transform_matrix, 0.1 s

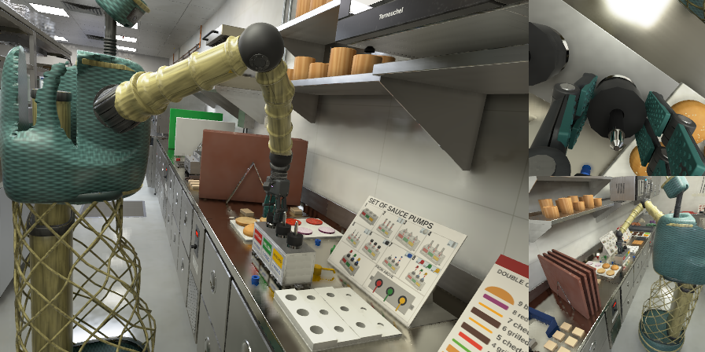R 606 -351 156, 0 1 -100, -17 99 1, 53. Base. Camera -57 -1420 544, 48 86 -19, 88 -47 11
matrix: -0.986 -0.169 0.002 0.606 -0.169 0.986 0.015 -0.351 -0.005 0.014 -1.000 0.156; gripper: 0.053
base: 0.000 0.000 0.000

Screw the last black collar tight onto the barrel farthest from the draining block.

matrix: -0.967 0.255 -0.004 0.606 0.255 0.967 0.016 -0.352 0.008 0.015 -1.000 0.153; gripper: 0.040
